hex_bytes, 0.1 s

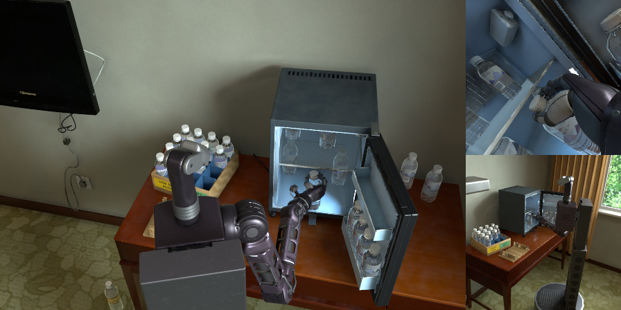R 255 1207 1243, 1 4 100, 100 0 -1, 24, tips 11 21 104, 20 58 105, 5 56 105, -8 34 48, -18 34 43. Base. Camera 1425, -2 66 75, 100 3 0

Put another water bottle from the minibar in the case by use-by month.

7F47DE738800800800E2D800800800800800800800800800800800800800800800800800800
